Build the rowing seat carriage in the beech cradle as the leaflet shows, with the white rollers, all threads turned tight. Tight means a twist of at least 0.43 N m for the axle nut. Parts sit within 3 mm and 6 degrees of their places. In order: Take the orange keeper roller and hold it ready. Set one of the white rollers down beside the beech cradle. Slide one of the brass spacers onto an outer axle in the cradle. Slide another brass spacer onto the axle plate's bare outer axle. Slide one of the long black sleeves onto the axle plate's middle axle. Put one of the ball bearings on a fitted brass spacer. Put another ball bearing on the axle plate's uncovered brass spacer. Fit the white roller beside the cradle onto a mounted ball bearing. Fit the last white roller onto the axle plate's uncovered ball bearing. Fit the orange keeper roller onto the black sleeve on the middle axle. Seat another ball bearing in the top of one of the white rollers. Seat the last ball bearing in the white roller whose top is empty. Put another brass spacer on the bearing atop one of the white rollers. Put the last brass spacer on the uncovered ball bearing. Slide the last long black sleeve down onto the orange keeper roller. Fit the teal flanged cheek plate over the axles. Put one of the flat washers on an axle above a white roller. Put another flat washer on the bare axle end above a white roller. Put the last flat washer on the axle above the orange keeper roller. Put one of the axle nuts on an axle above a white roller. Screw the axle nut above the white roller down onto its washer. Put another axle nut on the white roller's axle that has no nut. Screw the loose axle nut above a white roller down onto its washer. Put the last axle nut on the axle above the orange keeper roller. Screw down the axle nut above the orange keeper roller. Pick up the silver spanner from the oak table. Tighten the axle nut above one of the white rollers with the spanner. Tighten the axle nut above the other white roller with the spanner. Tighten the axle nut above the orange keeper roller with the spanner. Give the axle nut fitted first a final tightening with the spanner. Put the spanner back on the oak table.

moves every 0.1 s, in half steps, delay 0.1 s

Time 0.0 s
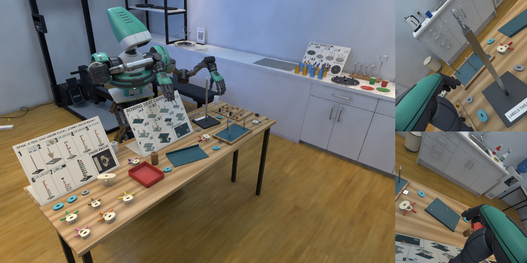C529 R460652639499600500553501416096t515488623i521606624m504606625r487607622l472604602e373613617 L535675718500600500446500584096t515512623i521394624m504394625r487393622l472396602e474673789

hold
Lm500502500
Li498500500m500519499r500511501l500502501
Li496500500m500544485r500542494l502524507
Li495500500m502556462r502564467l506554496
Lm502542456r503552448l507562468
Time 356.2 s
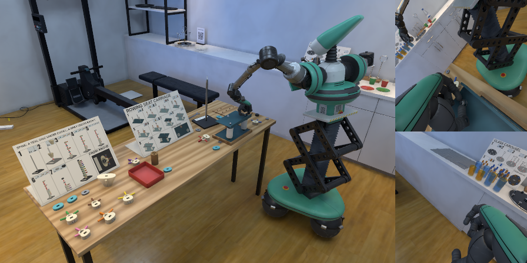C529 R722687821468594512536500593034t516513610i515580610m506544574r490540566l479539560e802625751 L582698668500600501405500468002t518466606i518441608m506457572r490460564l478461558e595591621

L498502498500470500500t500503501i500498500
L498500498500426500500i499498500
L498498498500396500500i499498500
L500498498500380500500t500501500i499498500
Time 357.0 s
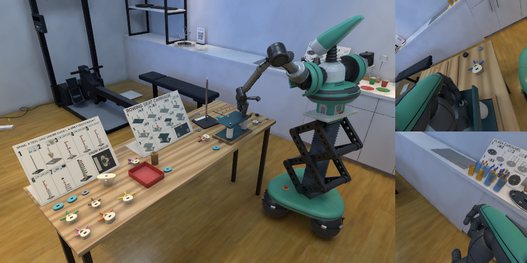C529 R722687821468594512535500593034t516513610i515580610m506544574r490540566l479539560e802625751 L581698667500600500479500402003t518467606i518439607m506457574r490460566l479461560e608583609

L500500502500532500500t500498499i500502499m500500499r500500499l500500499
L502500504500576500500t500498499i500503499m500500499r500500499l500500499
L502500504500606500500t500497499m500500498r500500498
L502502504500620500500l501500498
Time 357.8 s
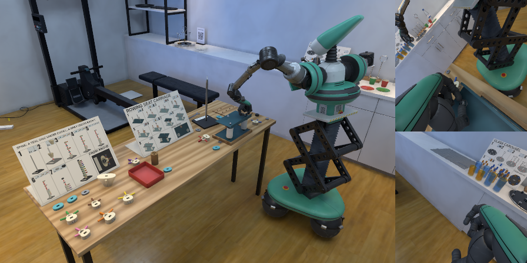C529 R722687821468594512536500593034t516513610i515580610m506544574r490540566l479539560e802625751 L582698668500600501405500468001t518465605i518441607m506456571r490460563l478461558e595591622

L498502498500470500500t500504502i500497500
L498500498500426500500t500504500
L498498498500396500500t500502500
L500498496500380500500i500498500
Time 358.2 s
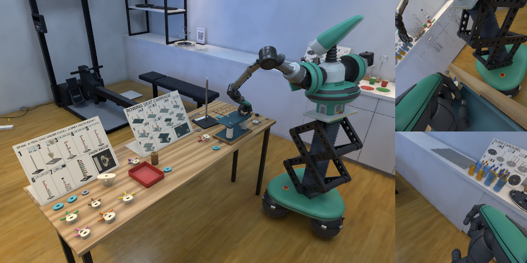C529 R722687821468594512535500594034t516513610i515580610m506544574r490540566l479539560e802625751 L581698668500600500419500442007t518469606i518438607m506457572r490460564l478461558e599588617

L498498496502382500500t500498501i500502501m500500502r500500502l501500501
L500500496502404500500t500496501i500504501
L500500496500436500500
L500500498500486500500t500499499i500502499
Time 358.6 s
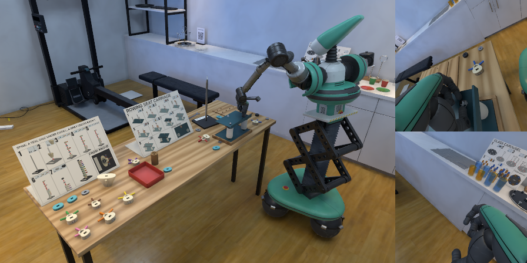C529 R722687821468594512535500593034t516513610i515580610m506544574r490540566l479539560e802625751 L581698667500600500474501403005t518468607i518439608m506457574r490460566l479461559e606583611

L500500502500532502500t500493496i501507496m500500498r500500498l500500499
L500500504500576502500t501487493i502512492m500500497r500500497l500500497
L502500504500606500500t502485492i503513492m500500497
L502500504500620500500i503513493m500500497r500500497
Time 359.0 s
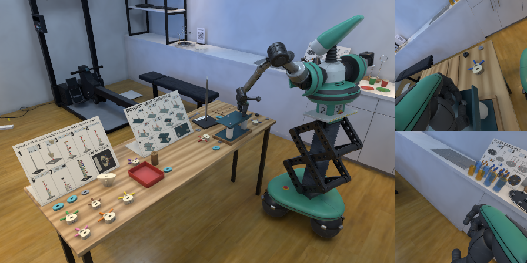C529 R722687821468594512536500593034t516513610i515580610m506544574r490540566l479539560e802625751 L581698667499600500451500413001t518465606i518442607m506457572r490460564l479461558e602585614

L502500502500618500500t501490495i502510495l501500499
L502500502500596500500t500497498i501504498m500500501r500500501l501500500
L500500500498562500500t500501500i500500499l500500501
L500500500500514500500t500502501i500499500
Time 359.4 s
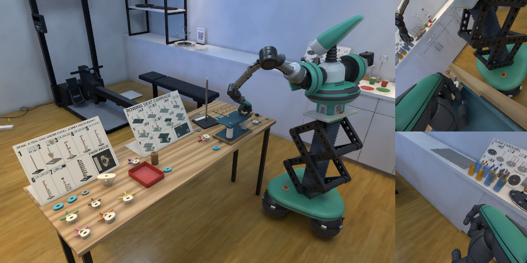C529 R722687821468594512536500593034t516513610i515580610m506544574r490540566l479539560e802625751 L582698668500600501407500463001t518465606i518441608m506457570r490460562l479461556e596591620

L498500500500470500500t500503502i500498500
L498500498500426498500t500504501i500497500
L498500498500394498500
L498500496500380500500t500501499
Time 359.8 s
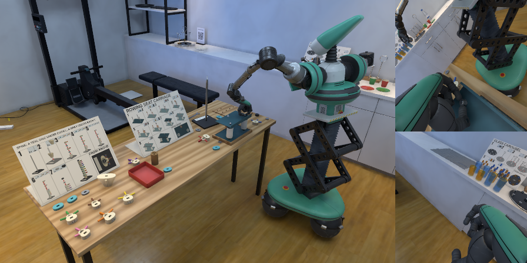C529 R722687821468594512535500594034t516513610i515580610m506544574r490540566l479539560e802625751 L581698668500600500419500442006t518468607i518439607m506457571r490460564l478461557e599588616

L498498496500382500500t499496499i500502500m500500503r500500502l500500502
L500498496500404500500t500497499
L502500496500436500500t500491496i501507497m499500500r500499500l501500500
L500500500500486502500t500501500i500503500m500500501r500500501l501500501
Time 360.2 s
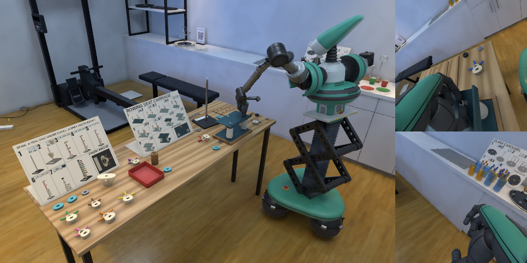C529 R722687821468594512536500593034t516513610i515580610m506544574r490540566l479539560e802625751 L581698667500600500479500402003t518466606i518440607m506457574r490460565l478461559e608583609

L500500502500532502500t500499499i500502499m500500499r500500499l501500500
L500500504500576500500t500498499i500502499m500500499r500500499l500500499
L502502504500606500500i500502499m500500498r500500498
L502502504500620500500t500497499m500500498l500500498
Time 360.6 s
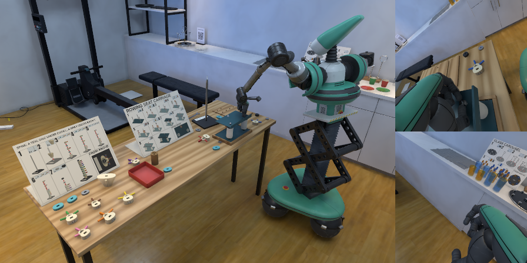C529 R722687821468594512536500593034t516513610i515580610m506544574r490540566l479539560e802625751 L581698668500600500452500413002t518466605i518441607m506457573r490460564l479461558e602586614

L502502502500618500500l500500499
L502502500500596498500t500499500i500501500m500500501l500500501
L500502500500564498500t500501500i500499500r500500501l500500501
L500500500500514500500t500502501
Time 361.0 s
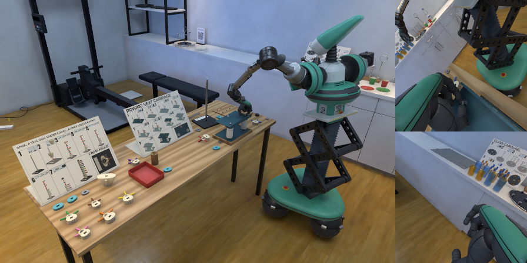C529 R722687821468594512536500593034t516513610i515580610m506544574r490540566l479539560e802625751 L582698668500600501407500463002t518465605i518441607m506457571r490460564l479461557e596591620

L500500498500470500500t500503500i500498499
L500500498500426500500t500503500i500497500
L498500498500394500500
L498498498500380500500l500500501
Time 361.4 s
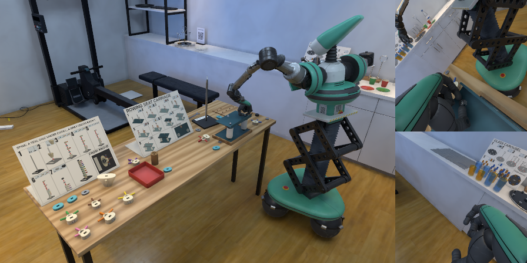C529 R722687821468594512535500594034t516513610i515580610m506544574r490540566l479539560e802625751 L581698668500600500418500442006t518469605i518438607m506457573r490460564l478461558e599588616

L498498496500382500500t500498501i500502501m500500502r500500502
L498500496500404500500t500496501i500504501
L500500496500436500500
L500500498500486500500t500499499i500501499
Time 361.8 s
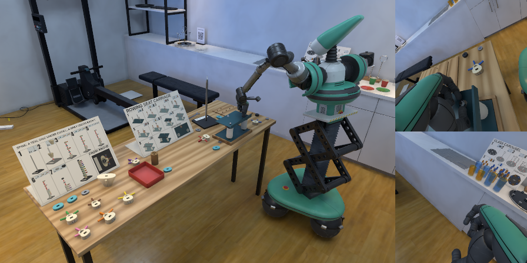C529 R722687821468594512536500593034t516513610i515580610m506544574r490540566l479539560e802625751 L581698667500600500479500402003t518467606i518440608m506457574r490460566l478461559e608583609

L500500502500530500500t500498498i500502498m500500498r500500498l501500499
L500500504500576500500t500496498i500504498m500500497r500500497l501500498
L502500504500606500500m500500497l501500497
L504500504500620500500t500497499i500503499m500500497r500500497
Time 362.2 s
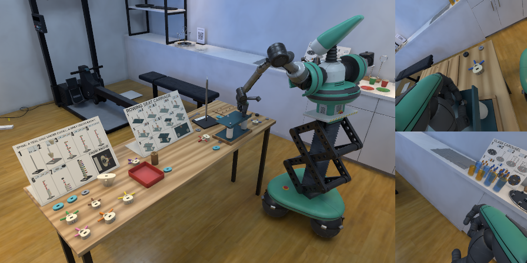C529 R722687821468594512536500593034t516513610i515580610m506544574r490540566l479539560e802625751 L581698668500600500451500413002t518466605i518441607m506457572r490460564l479461558e602586614

L504502502500618500500t500498499
L502502500500596500500t500499500i500501500m500500501r500500501l500500501
L500502498500562500500t500501500i500499500
L500502498500514500500t500502500i500498500
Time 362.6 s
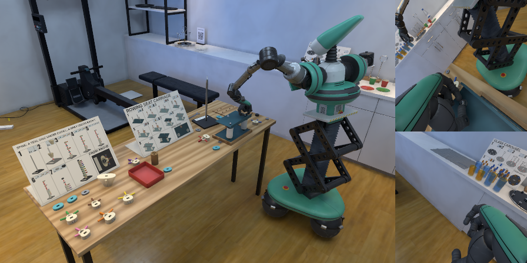C529 R722687821468594512536500593034t516513610i515580610m506544574r490540566l479539560e802625751 L582698668500600501405500468001t518465605i518441607m507457571r490460563l479461557e595592620

L498500498500470500500t500503501i500497500
L498500498500426500500t500503500
L498498498500394500500
L498498498500380500500i499498500m500500501r500500501l500500501
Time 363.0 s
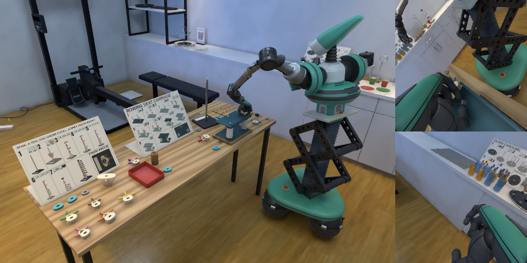C529 R722687821468594512535500594034t516513610i515580610m506544574r490540566l479539560e802625751 L581698668500600500418500442006t518468605i518438607m506457572r490460564l479461557e599588616

L498498496500384500500t500501501
L500500496500424500500t500501501m500500502r500500501l500500502
Lr500500501
L500500500502494500500
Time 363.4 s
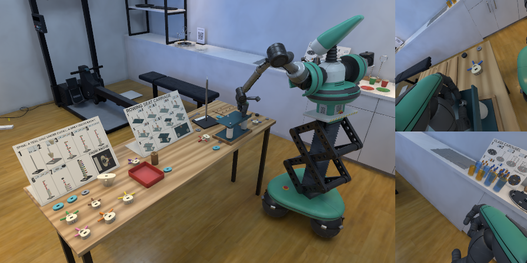C529 R722687821468594512536500593034t516513610i515580610m506544574r490540566l479539560e802625751 L581698667500600500471500404008t518469606i518436607m507457573r490460565l479461559e606584610

hold
L500500500500500500500t500501500
hold
hold
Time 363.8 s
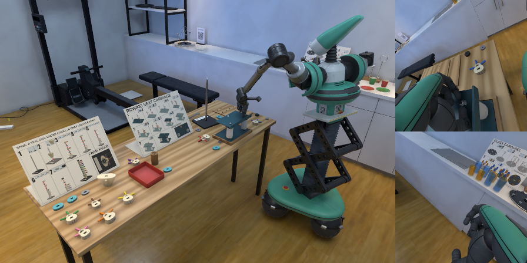C529 R722687821468594512536500593034t516513610i515580610m506544574r490540566l479539560e802625751 L581698667500600500471500404008t518470606i518436607m507457574r490460566l479461559e606584610

L500498500500482500500t500497500i500502500
L500498498500468500500t500495500i501504500
L502498498500490500500
L502498500500532500500i501504500
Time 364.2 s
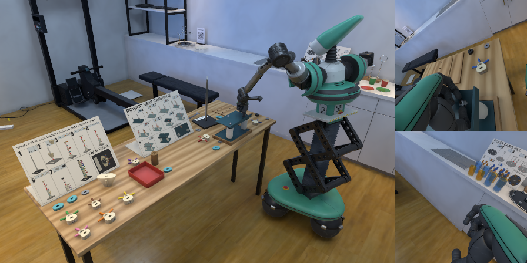C529 R722687821468594512535500593034t516513610i515580610m506544574r490540566l479539560e802625751 L581698667500600500482500402006t518468606i518438607m507457574r490460566l479461559e608583609

L502500504500576500500
L500502504500606500500
L500502504500620500500t500495497i500505497m500500499r500500499l500500499
L502502502500618500500t500494497i500506497m500500498
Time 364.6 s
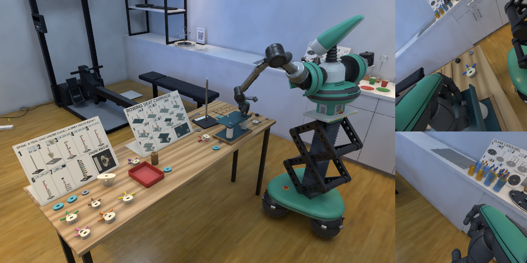C529 R722687821468594512536500593034t516513610i515580610m506544574r490540566l479539560e802625751 L581698668500600500433500426002t518466606i519441608m507457574r490460566l479461559e600588616

L502500500500594500500t500498499i500502499m500500499e465528537
L502500498498562500500t500502501i500499501m500500501r500500501l500500501
L500502498498514500500t500503501i500498500r500500501l500500501
L500502498500470500500t500504502i500497500
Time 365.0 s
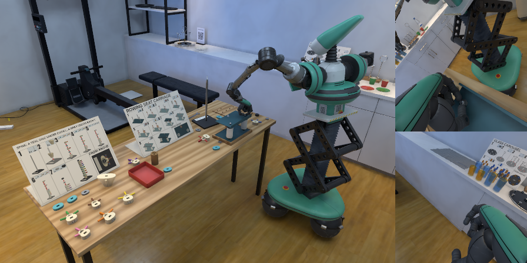C529 R722687821468594512536500593034t516513610i515580610m506544574r490540566l479539560e802625751 L582698668499600500403499474002t518466606i518441607m507457573r490460565l478461559e595592621

L498500498502426500500t500503501
L498498498500394500500t500501500i500497500
L498498498500380500500t500501499
L498498496500380500500t500497500i500502501
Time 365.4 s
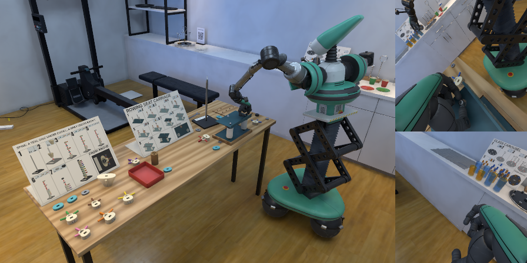C529 R722687821468594512535500594034t516513610i515580610m506544574r490540566l479539560e802625751 L581698668500600500432500426007t518469607i518437607m507457574r490460566l478461559e602586614

L500500496502404500500t500497499i500502500
L500500496502436500500t501491497i501508497m500500498r500499498l501500498
L500500498500486500500t500497500i500503500m499500500r499500500l501500500
L500498502500530500500t500496498i500505498m500500499r500500499l500500499
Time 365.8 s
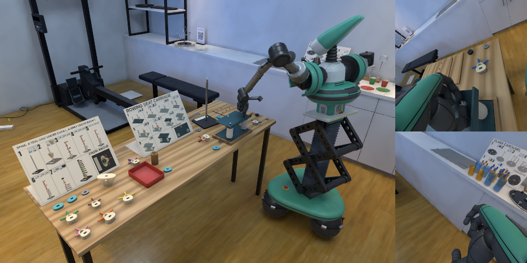C529 R722687821468594512535500593034t516513610i515580610m506544574r490540566l479539560e802625751 L581698667500600500484500401001t518465606i519440607m507457573r490460565l479461559e608583609

L500500504500576500500t501490494i502511494m500500498r500500498l500500498
L502502506500606500500t502484489i504516489m500500497r500500497
L502502504500620500500t501485491i503514491m500500497r500500497l501499497
L502500502500618500500t500487494i502511494
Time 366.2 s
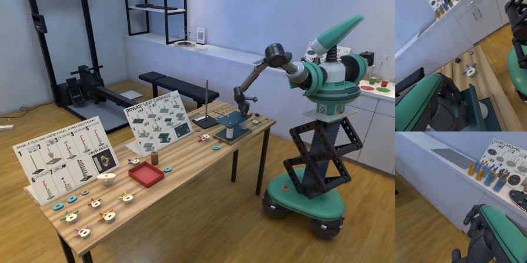C529 R722687821468594512536500593034t516513610i515580610m506544574r490540566l479539560e802625751 L581698667500600500442500419001t519465606i518441607m506457571r490460563l479461557e602586614

L502500502500596500500t500496498i501504498m500500501r500500501l500500501
L502500500500564500500t500501500i500499500
L500500500500514500500t500502500
L500500500500470500500t500503500i500498500
